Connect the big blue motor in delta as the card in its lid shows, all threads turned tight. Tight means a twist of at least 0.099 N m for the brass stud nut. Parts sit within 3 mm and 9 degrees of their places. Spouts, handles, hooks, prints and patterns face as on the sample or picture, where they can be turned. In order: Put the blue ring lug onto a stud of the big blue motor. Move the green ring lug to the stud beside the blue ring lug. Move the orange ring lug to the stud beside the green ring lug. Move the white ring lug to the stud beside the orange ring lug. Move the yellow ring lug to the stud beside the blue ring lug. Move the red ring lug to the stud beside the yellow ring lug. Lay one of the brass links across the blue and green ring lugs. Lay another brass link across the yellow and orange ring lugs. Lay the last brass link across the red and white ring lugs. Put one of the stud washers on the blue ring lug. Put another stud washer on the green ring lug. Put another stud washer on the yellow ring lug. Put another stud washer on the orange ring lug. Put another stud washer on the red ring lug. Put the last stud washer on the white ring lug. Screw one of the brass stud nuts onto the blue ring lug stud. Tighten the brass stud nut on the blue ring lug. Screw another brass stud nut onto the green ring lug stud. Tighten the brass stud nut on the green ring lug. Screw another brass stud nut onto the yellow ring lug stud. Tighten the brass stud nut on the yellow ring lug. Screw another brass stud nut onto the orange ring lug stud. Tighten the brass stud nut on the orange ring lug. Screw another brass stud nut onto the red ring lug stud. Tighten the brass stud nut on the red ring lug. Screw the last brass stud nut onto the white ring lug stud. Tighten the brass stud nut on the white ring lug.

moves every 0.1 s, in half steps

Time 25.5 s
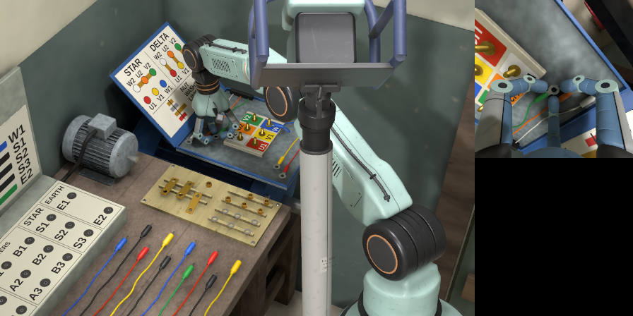C543 R495837633514599491404515522022t500481632i517510633m483509632e536752571

R500504500t500505500i496498500m504498500
hold
Ri496497500m504498500
Rt500504501i496497500m505498500
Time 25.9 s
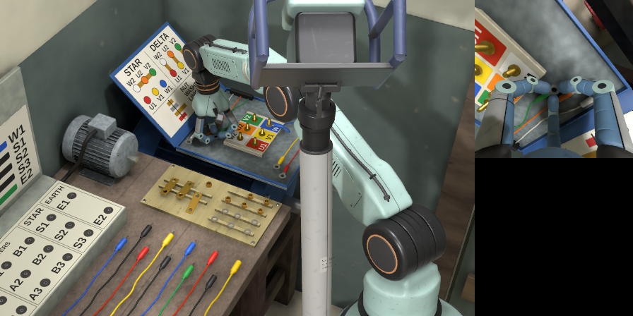C543 R495838633514599491404515522015t500485632i513508633m486507633e536752571

Ri496497500
Rt500504501i495498500m505498500
Rt500502499i496498498m504499498
R499504499t500504497i493496495m508497496
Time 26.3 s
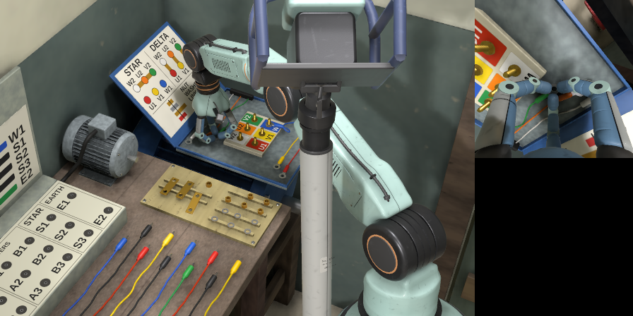C543 R496837633514599491404515522011t500487634i512507635m487506634e536752571

Rt500505496i492496494
hold
hold
hold
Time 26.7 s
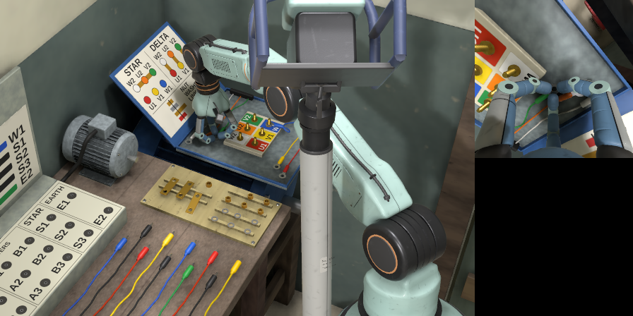C543 R495838633514599491404515522011t500487633i512507635m487506633e536752571

hold
hold
R499494499
R499486499499498501500
R499478499500492503500
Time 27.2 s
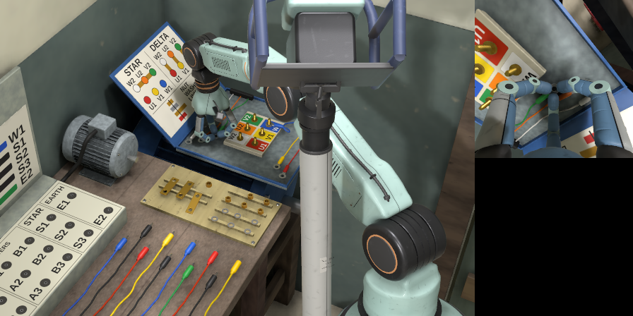C543 R495836633513599490403515520011t500488633i512507635m488506634e536752571

R503474500500482503500
R507468504499474504500
R513468507497468506500
R517470508497466506500
